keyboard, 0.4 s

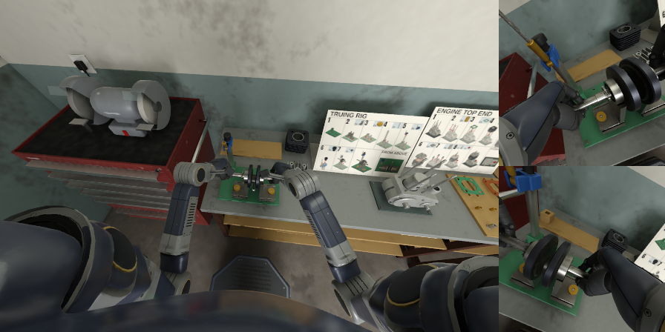R 91 593 336, -26 96 4, 11 -1 99, 0, tips 16 43 123, 22 51 125, 4 41 121, -12 47 122, -27 49 109. L -87 597 352, 26 97 -3, -10 -1 -99, 0, tips 15 -50 119, 22 -55 125, 3 -49 123, -12 -49 122, -28 -51 109. Base. Camera 730, 0 82 57, 100 0 0

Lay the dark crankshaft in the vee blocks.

R> thumb -2 -21 5 index 2 21 7 middle -1 6 1 ring 0 4 0 little 0 4 0 L> z4 thumb -4 21 8 index -2 -17 6 middle -2 -7 2 ring 0 -5 0 little 0 -5 0
